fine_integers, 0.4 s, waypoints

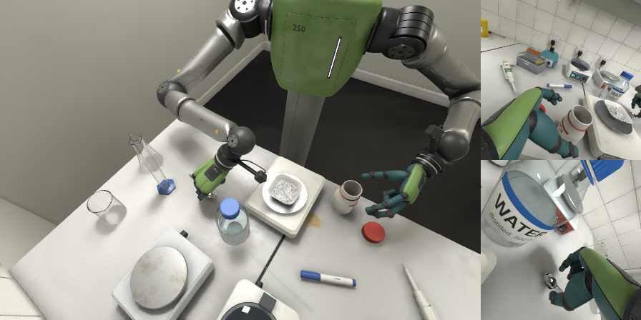R 528 -189 937, -12 -30 -95, 91 -41 1, 27, tips 15 17 125, 15 76 126, 6 43 74, -10 40 66, -21 39 60. L 412 250 995, 17 -81 -56, -98 -20 -1, 91, tips 15 6 124, 24 -100 125, 6 -100 125, -10 -40 66, -21 -39 59. Camera 800 58 1593, -52 -25 -82, -36 93 -5
52798,-18870,93749,24586,15965,-3982,2706,1489,1746,12461,1515,7560,12555,605,4344,7413,-997,3997,6564,-2144,3948,5994,41150,24977,99470,18189,-14889,9711,9131,1514,626,12414,2360,-9980,12537,582,-10032,12527,-1005,-4045,6580,-2133,-3913,5925

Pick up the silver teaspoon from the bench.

52711,-18872,91532,24521,16229,-3977,2677,1484,1765,12482,1504,7577,12556,603,4347,7425,-1000,3999,6559,-2121,3948,6012,41145,24972,99469,18189,-14888,9712,9164,1507,645,12408,2360,-10047,12556,583,-10015,12528,-1011,-4056,6576,-2109,-3910,5907
